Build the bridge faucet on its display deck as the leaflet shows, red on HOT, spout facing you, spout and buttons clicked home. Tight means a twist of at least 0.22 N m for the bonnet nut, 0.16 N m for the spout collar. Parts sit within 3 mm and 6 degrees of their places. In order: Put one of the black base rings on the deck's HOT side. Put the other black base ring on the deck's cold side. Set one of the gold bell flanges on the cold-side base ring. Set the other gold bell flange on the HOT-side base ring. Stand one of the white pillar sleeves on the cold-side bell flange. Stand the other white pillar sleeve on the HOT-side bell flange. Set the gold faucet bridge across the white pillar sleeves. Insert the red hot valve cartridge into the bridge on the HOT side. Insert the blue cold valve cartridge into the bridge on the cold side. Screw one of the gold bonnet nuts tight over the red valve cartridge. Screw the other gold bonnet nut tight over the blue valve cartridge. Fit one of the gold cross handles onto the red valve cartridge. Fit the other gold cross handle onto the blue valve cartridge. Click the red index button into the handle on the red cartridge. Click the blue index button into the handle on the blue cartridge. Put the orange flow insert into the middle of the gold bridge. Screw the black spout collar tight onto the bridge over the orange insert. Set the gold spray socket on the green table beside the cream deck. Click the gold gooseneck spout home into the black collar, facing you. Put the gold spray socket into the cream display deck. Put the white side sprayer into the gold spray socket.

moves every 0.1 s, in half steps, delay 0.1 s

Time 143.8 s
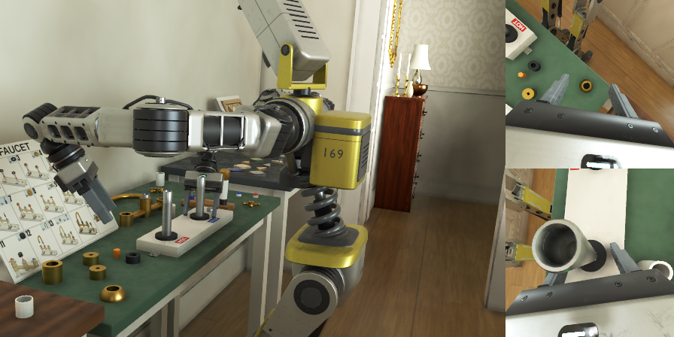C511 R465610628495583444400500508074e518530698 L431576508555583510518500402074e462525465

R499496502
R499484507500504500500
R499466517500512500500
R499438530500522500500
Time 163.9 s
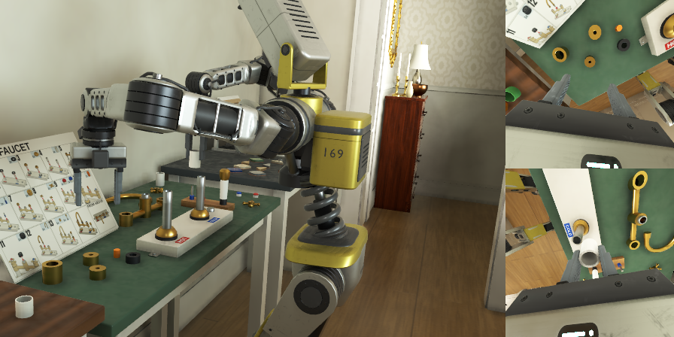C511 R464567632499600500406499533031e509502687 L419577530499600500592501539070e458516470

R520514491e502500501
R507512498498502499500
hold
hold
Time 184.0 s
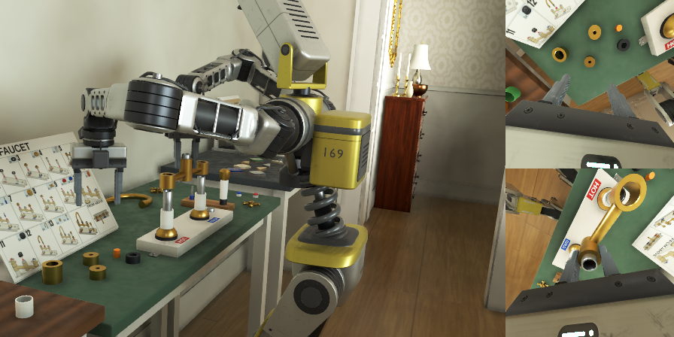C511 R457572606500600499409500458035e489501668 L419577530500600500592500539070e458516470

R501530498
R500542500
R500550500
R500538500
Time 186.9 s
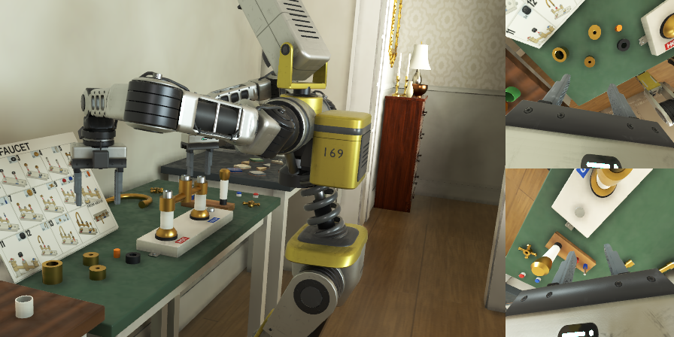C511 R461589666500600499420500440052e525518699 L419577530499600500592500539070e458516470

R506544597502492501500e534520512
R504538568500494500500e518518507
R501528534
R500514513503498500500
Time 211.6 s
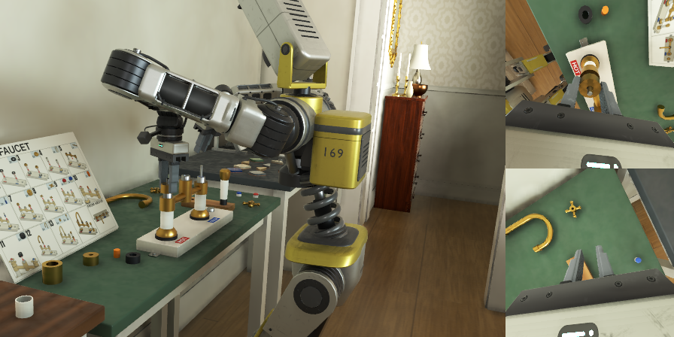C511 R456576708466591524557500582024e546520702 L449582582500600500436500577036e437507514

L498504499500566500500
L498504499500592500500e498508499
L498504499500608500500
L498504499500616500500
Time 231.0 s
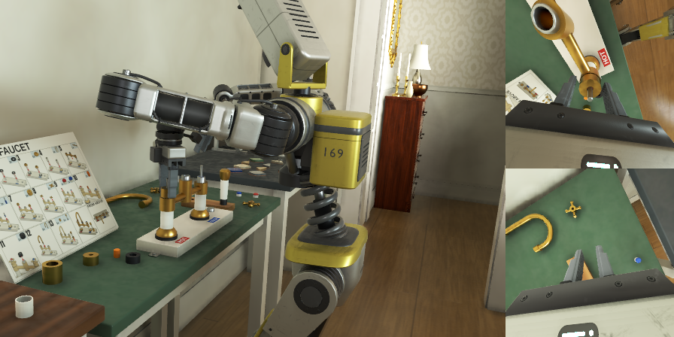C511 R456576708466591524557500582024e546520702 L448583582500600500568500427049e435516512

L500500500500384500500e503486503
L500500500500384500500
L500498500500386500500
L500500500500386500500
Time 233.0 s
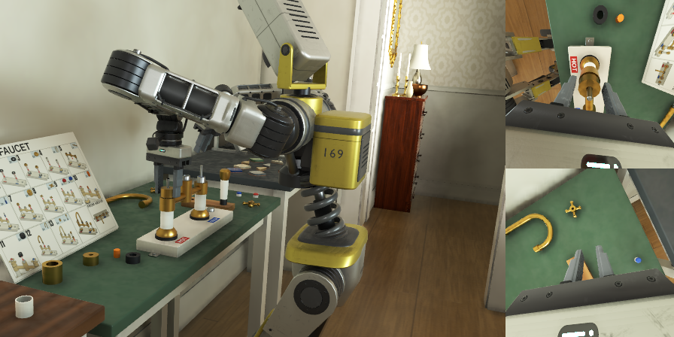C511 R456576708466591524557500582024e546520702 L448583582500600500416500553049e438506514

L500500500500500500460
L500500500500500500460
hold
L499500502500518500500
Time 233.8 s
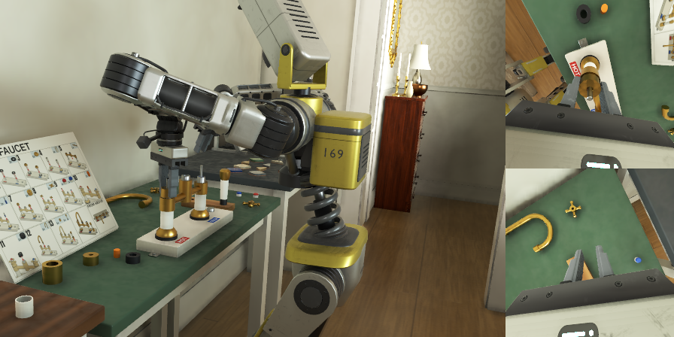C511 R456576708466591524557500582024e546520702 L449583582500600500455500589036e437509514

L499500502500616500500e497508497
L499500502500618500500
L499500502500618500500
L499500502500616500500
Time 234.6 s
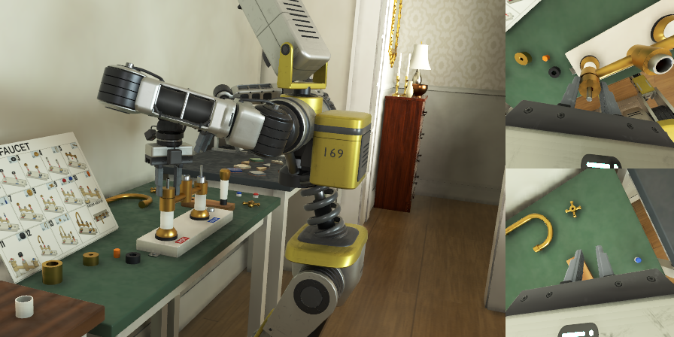C511 R456576708466591524557500582024e546520702 L449584582500600500595500532036e436513513

L499500502500618500500
L499500502498616499500
L499500502498616499500e499504502
L499500502498616499500
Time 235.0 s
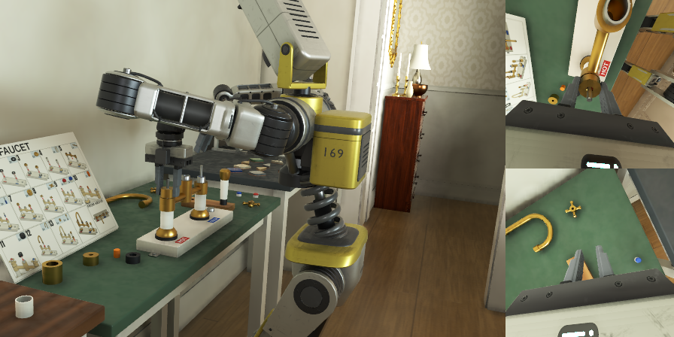C511 R456576708466591524557500582024e546520702 L448584582500600500586500449036e435516512

L500500503498616499500
L500500503498616499500
L500500503498618499500e497508500
L500500500498618499500
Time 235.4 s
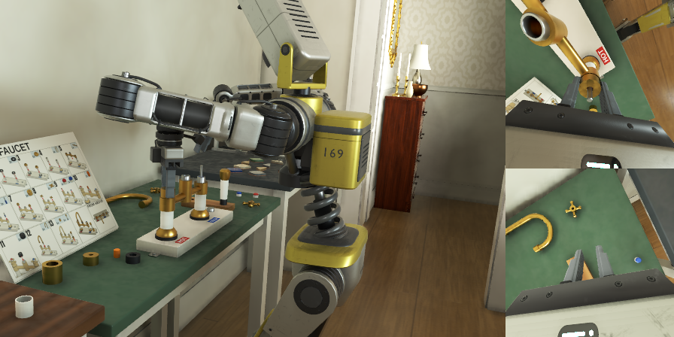C511 R456576708466591524557500582024e546520702 L448584582500600500518500402036e435518512

L500500500498616499500
L500500500498616499500e500500503
L500500500498616499500
L500500500498616499500
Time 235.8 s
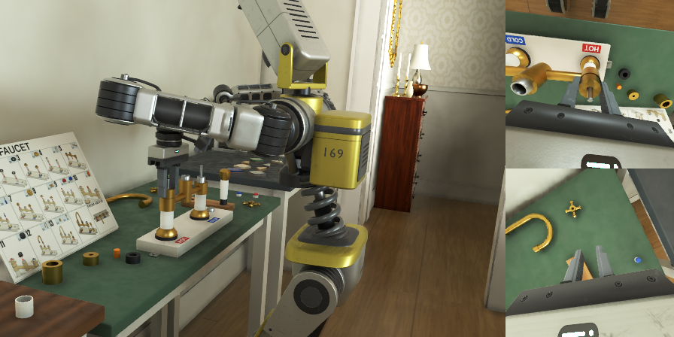C511 R456576708466591524557500582024e546520702 L448584582500600501437500423036e435519512

L500500500500616500500
L500500500500608500500
L500500500499594502500e499502504
L500500500499566502500
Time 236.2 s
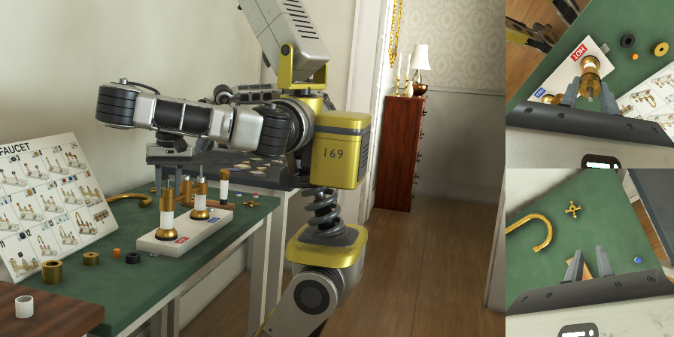C511 R456576708466591524557500582024e546520702 L449584582500600500400500491036e434521512

L500500500499532502500
hold
hold
L500500500499500502513
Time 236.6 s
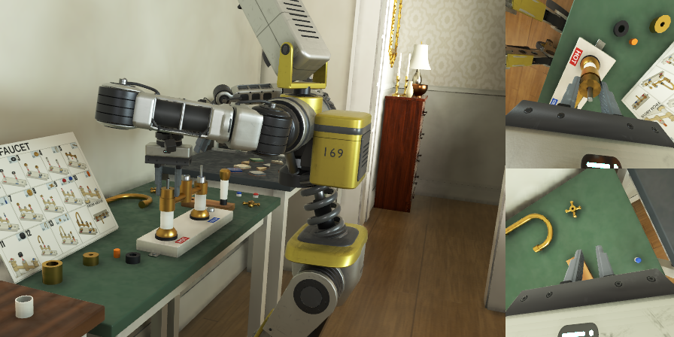C511 R456576708466591524557500582024e546520702 L449584582500600500400500505036e434521512

hold
L500498500
hold
L500500500500494500500
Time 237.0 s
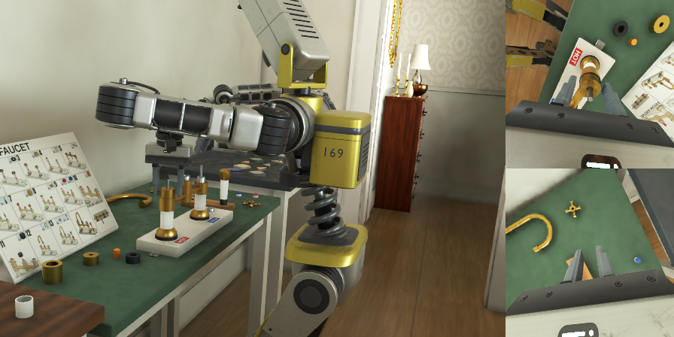C511 R456576708466591524557500582024e546520702 L449584582500600500400500505049e434521512

L500500500500468500500
L500500500500438500500
L500500500500414500500e502490501
L500500500500400500500
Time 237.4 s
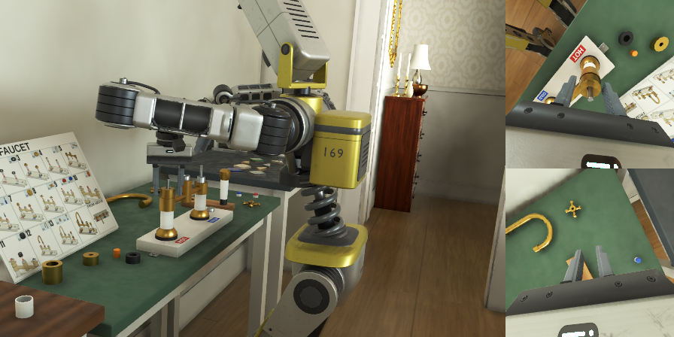C511 R456576708466591524557500582024e546520702 L449584582500600500407500465049e434520512

L500500500500394500500
L500500500500392500500
L500500500500392500500
L500500500500392500500e502490501
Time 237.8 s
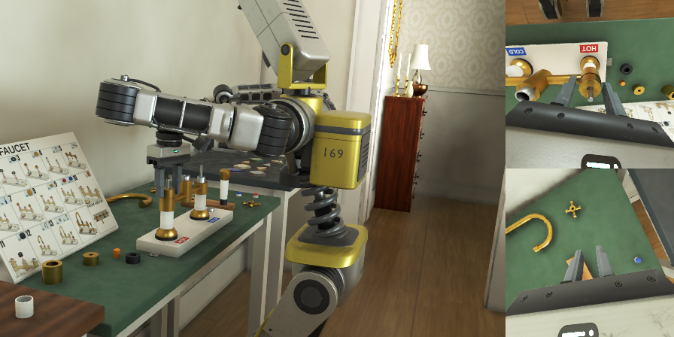C511 R456576708466591524557500582024e546520702 L449584582500600500460500408049e435519512

L500500500500392500500
L500500500500392500500
L500500500500392500500
L500500500502392501500e503486503
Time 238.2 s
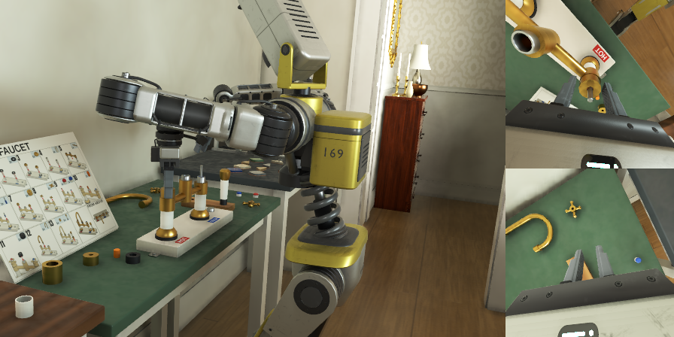C511 R456576708466591524557500582024e546520702 L449584582500600500539500408049e435518512

L500500500500392500500
L500500500500392500500
L500500500500392500500
L500500500500392500500
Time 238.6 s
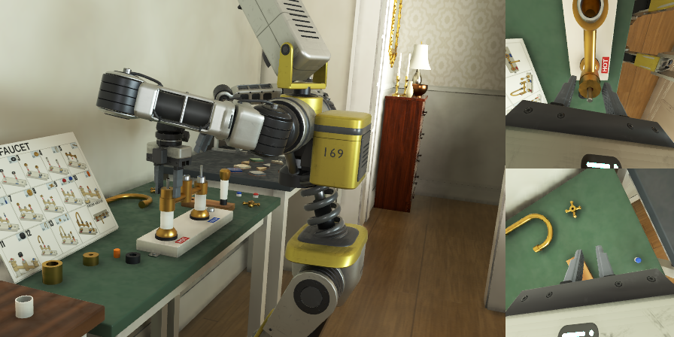C511 R456576708466591524557500582024e546520702 L449584582500600500593500464049e435516512

L500500500500392500500e503486503
L500500500499392502500
L500500500499392502500
L500500500500394500500
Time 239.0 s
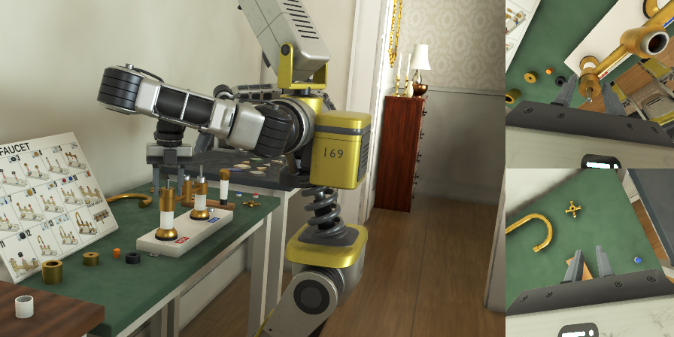C511 R456576708466591524557500582024e546520702 L449584582500600500591500542049e436513513

L500500500500406500500
L500500500500422500500
L500500500500454500500
L500500500500484500500
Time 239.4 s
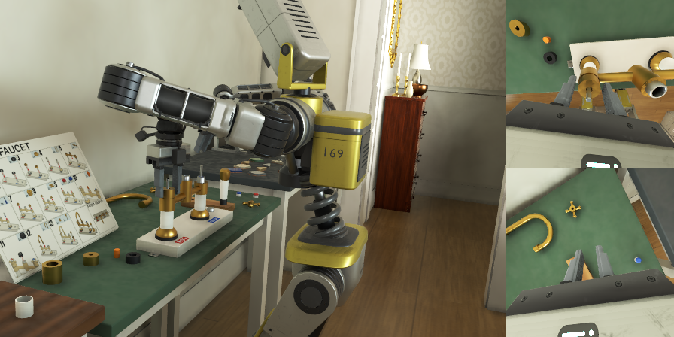C511 R456576708466591524557500582024e546520702 L449584582500600500554500584049e436513513

hold
hold
L500500500500500500460
L500500500500500500460
L500500500500500500460
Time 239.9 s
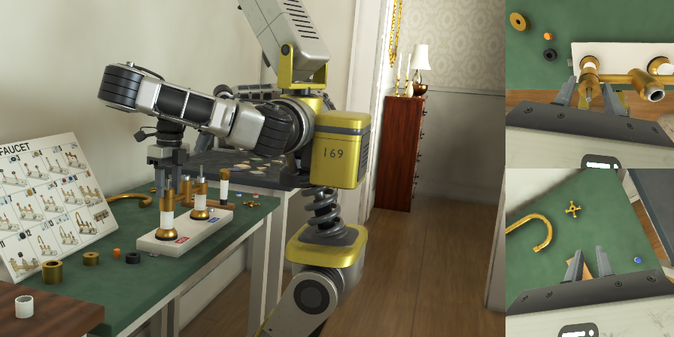C511 R456576708466591524557500582024e546520702 L448584582500600500553500585036e436513513

hold
L500500500500518500500
L500500500500550500500e500500500
L500500500500578500500
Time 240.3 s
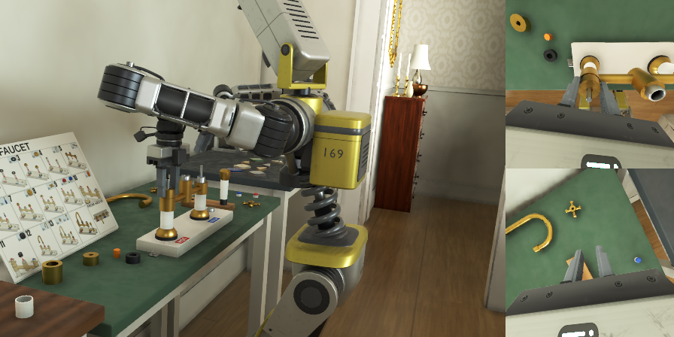C511 R456576708466591524557500582024e546520702 L448584582500600500562500579036e436513513

L500500500500598500500
L500500500500608500500
L500500500500612500500e498506499
L500500500501612498500
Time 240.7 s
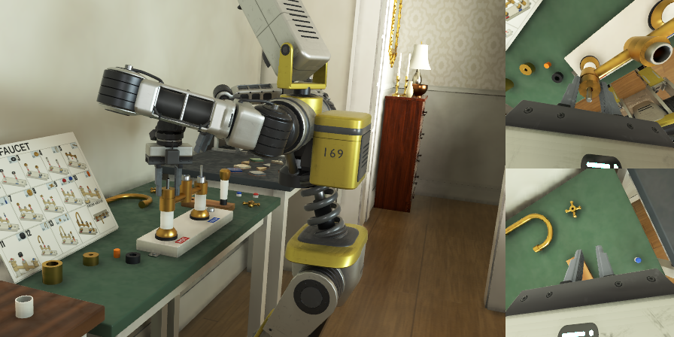C511 R456576708466591524557500582024e546520702 L449584582500600500599500517036e435515513

L500500500501612498500
L500500500500612500500
L500500500498612499500e498506499
L500500500498602499500
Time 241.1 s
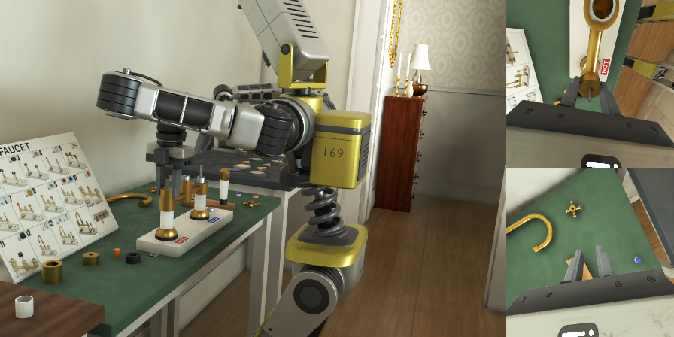C511 R456576708466591524557500582024e546520702 L449584582499600500579501438036e435517512

L499500502498580499500
L499500502498566499500
L499500502498562499500
L499500502498562499500e500496503
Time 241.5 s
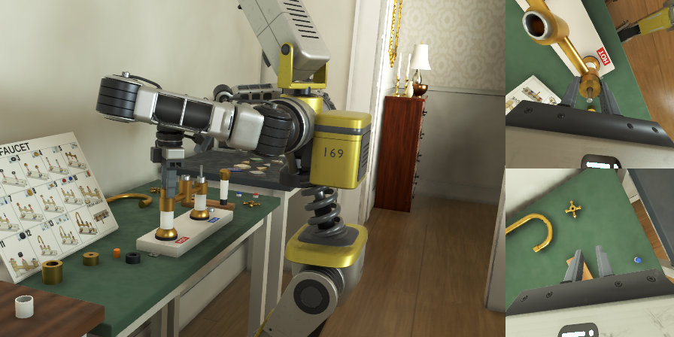C511 R456576708466591524557500582024e546520702 L449584582499600500531501405036e435518512

L499500502498562499500
L499500502500550500500
L499500502500528500500
hold
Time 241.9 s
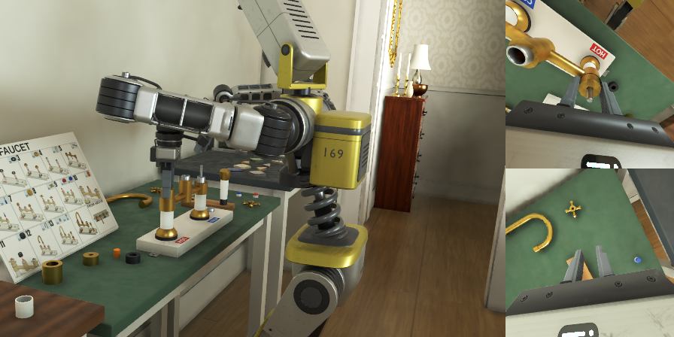C511 R456576708466591524557500582024e546520702 L448584582500600500496500400037e435518512

hold
L502500501500504500521
hold
hold
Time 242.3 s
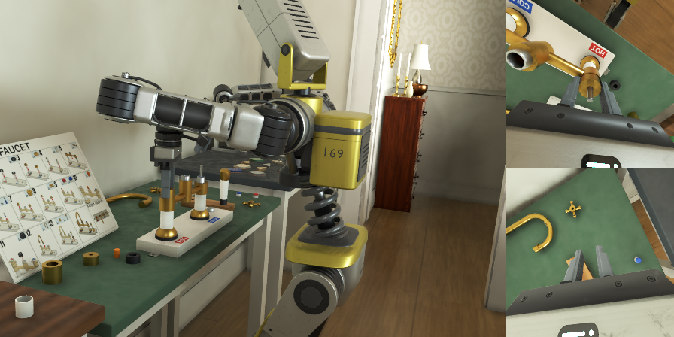C511 R456576708466591524557500582024e546520702 L448584582500600500494500400058e435518512

hold
L500498500
L500486500500498500500
L498466499500492500500
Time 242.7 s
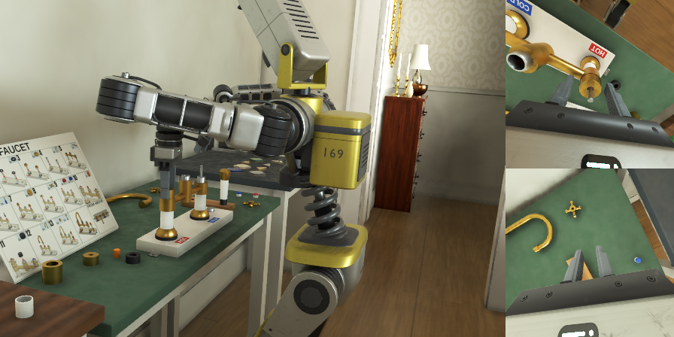C511 R456576708466591524557500582024e546520702 L449583582500600500493500400058e435518512

L492438494500480500500
L483422486500470500500
L461458466500456500500
L439512448500448500500
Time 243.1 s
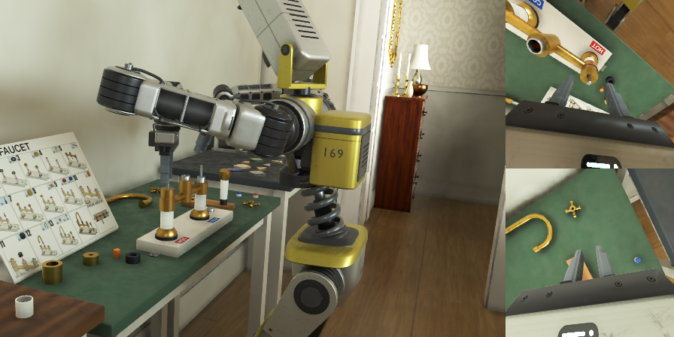C511 R456576708466591524557500582024e546520702 L446570580500600500510500401058e437512507

L430554441500448500500
L431574442500454500500e510536449
L433582443500456500500e511532458
L433584443500456500500
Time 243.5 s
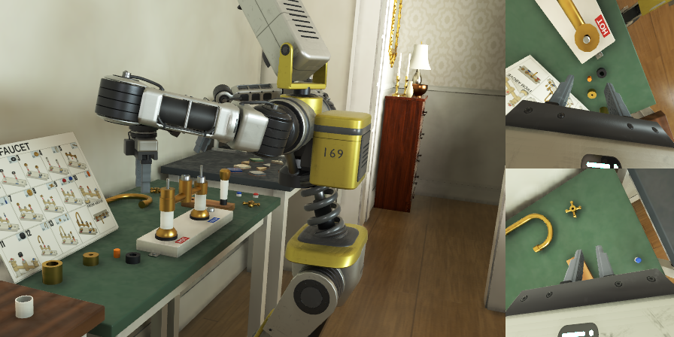C511 R456576708466591524557500582024e546520702 L431582568500600500546500411058e439520495

L433584443499456502500
L433582443499458502500
L435576447500460500500
L442570454500464500500
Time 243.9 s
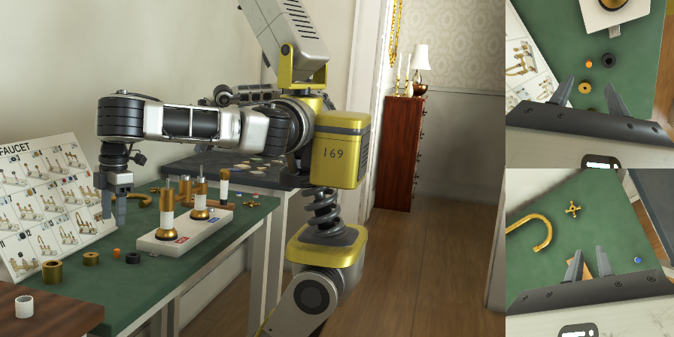C511 R456576708466591524557500582024e546520702 L416600555500600500572500431058e441528490

L461554469500476503500
L483536483500488503500
L494518495
L498506499500498500500
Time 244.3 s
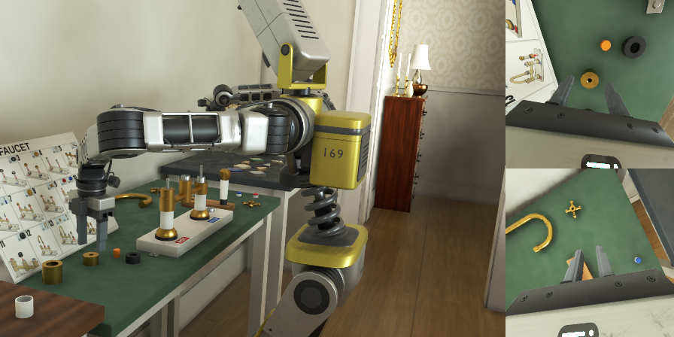C511 R456576708466591524557500582024e546520702 L409611549500600500582500443058e441532489

hold
hold
L500502500500510500500
L500506500500520500500
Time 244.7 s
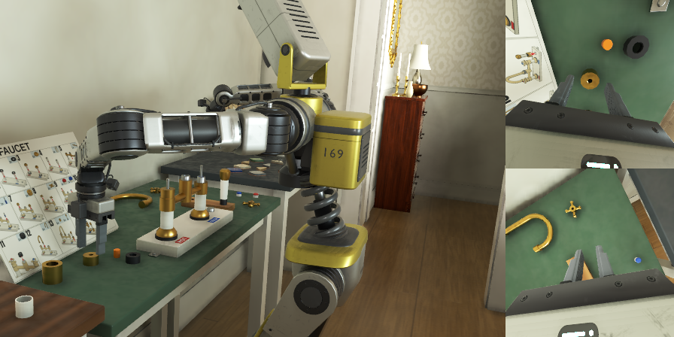C511 R456576708466591524557500582024e546520702 L409611549500600500582500443058e441532489

L500516500500532500500
L500524497500538500500
L500530497500528500500
L500530500
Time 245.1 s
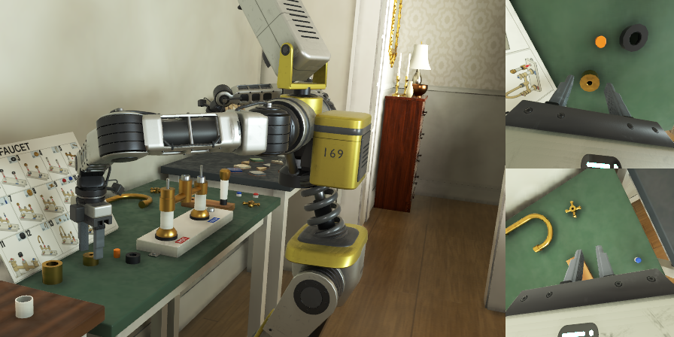C511 R456576708466591524557500582024e546520702 L409615549500600500567500425058e441534490

L502520501
hold
hold
L500498500500500500460
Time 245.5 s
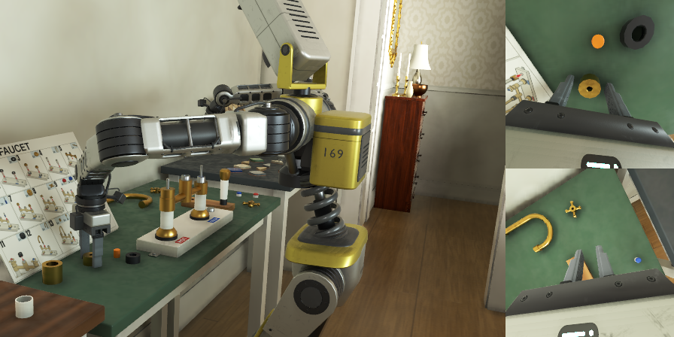C511 R456576708466591524557500582024e546520702 L409618549500600500565500424058e441535491

L498500499500500500460
L500500500500500500460
L500500500500500500490
L500498500500498500490
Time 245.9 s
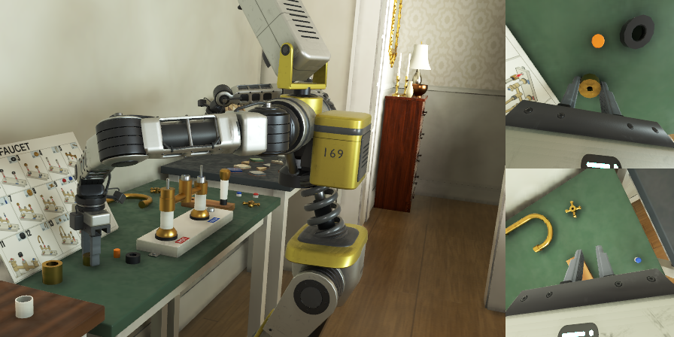C511 R456576708466591524557500582024e546520702 L409618549500600500565500424036e441535491

L500484500500492500490
L500464500500486500500e501478496
L499432502500474500500
L500404500500462500500
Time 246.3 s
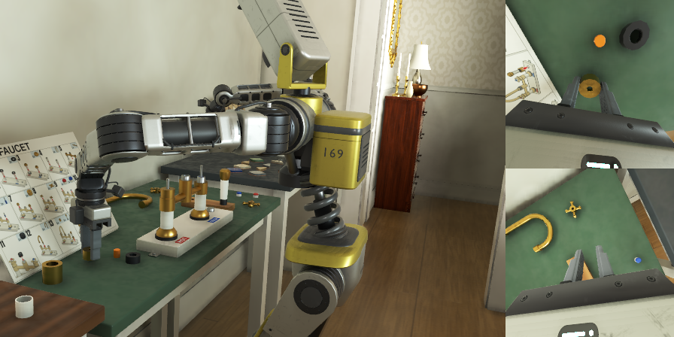C511 R456576708466591524557500582024e546520702 L409611549500600500573500432036e441531489

L502388501500454500500
L503382503500450500500
L510384516498446499500
L522396533498442499500e497454516
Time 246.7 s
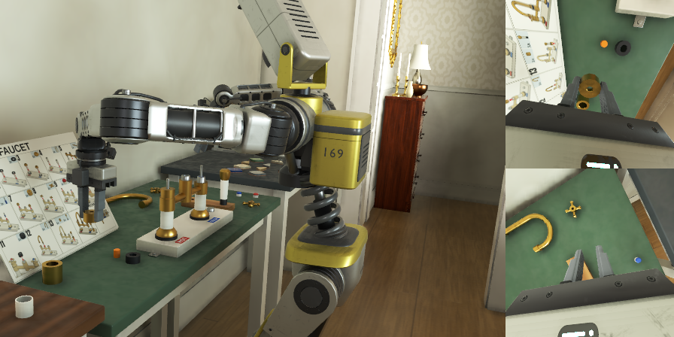C511 R456576708466591524557500582024e546520702 L410586550500600500593500463036e443522487

L544432561500438500500e488460534
L562466586500436500500e480470551
L569482596500436500500e475474570
L569484599500436500500e477474576
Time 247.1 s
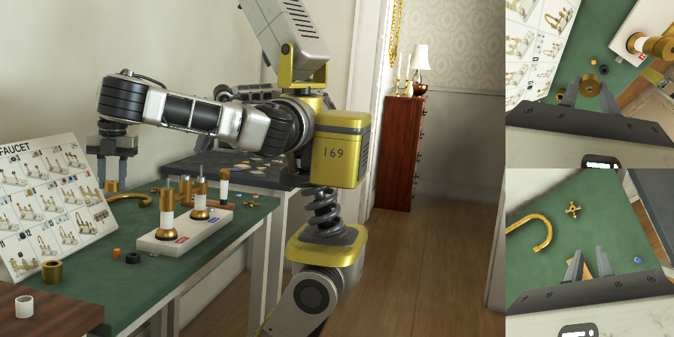C511 R456576708466591524557500582024e546520702 L422575567500600499600500509036e439515497

L571484600500436500500e480474582
L572482599500436500500e485472588
L570482598503436500500e493472592
L569484599503434500500e501472598
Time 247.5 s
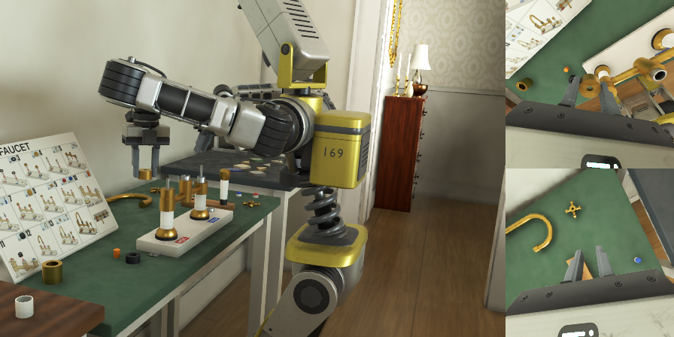C511 R456576708466591524557500582024e546520702 L437572588500600500585500553036e436509517

L569484599500434500500
L570482598500436500500
L570482598502436501500
L570484598502436501500
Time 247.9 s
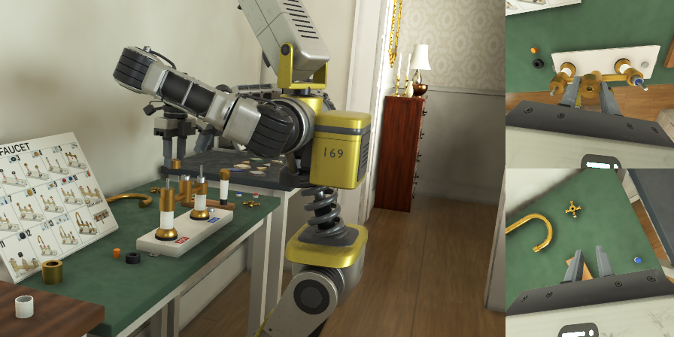C511 R456576708466591524557500582024e546520702 L453568610500600500550500587036e440503540

L566484594500440500500
L560486585501446498500
L544492561501460498500
L525498536502474501500
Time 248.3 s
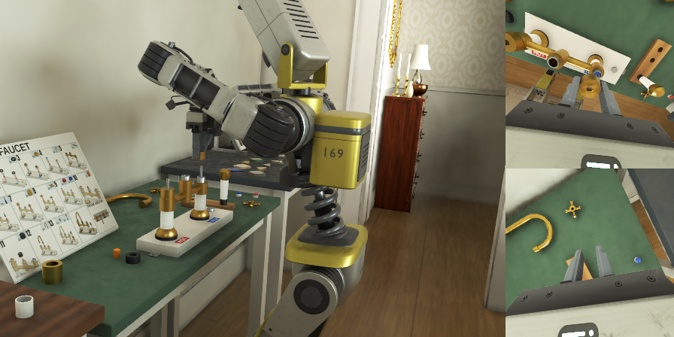C511 R456576708466591524557500582024e546520702 L466565627500600499514501599036e448500558

L510500516502488501500
hold
hold
hold
L496516499
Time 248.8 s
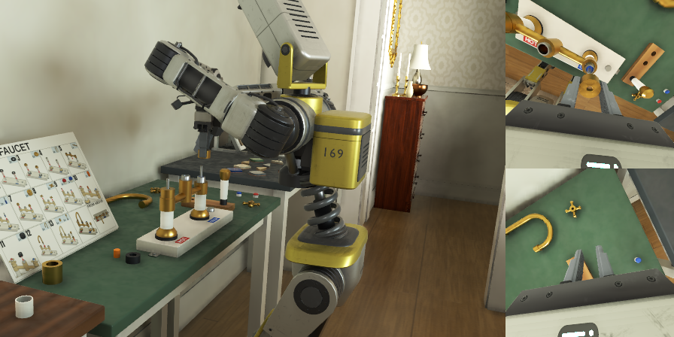C511 R456576708466591524557500582024e546520702 L467565629500600500508500600036e450500560

L493530499
L493536499
L496534499
L497534500
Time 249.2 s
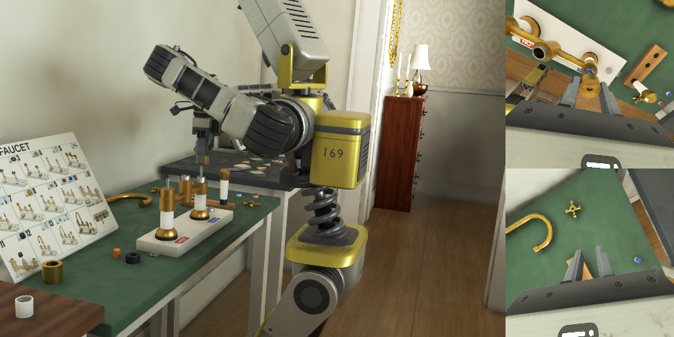C511 R456576708466591524557500582024e546520702 L466572629500600500508500600036e448504561

L498532499
L500532500
L500532500
L500528500
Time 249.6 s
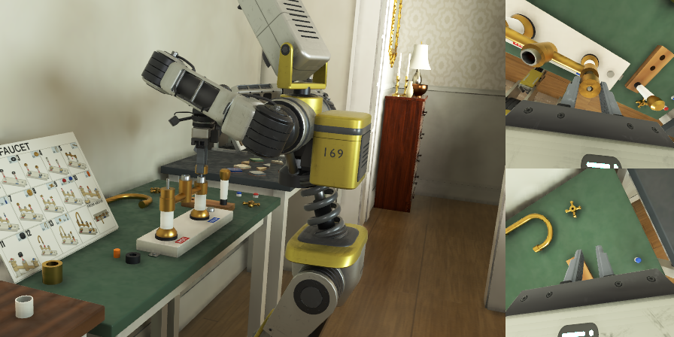C511 R456576708466591524557500582024e546520702 L465579629500600500508500600036e448507562

L500522500500504500500
L500512500500532500500
L500504500500564500500
L499504502500588500500
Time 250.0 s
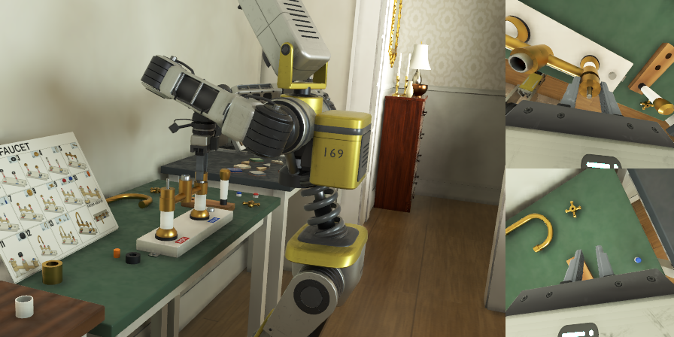C511 R456576708466591524557500582024e546520702 L465582629500600500524500597036e447509562

L499504502500604500500
L499504502500612500500
L499504502500612500500
L499504502500612500500
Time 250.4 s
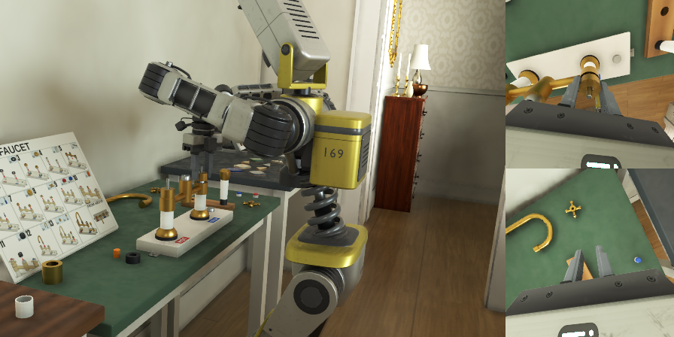C511 R456576708466591524557500582024e546520702 L465582629500600500584500554036e445513561

L499504502500612500500
L500504503500612500500e497512500
L500504503500612500500
L500504503500614500500
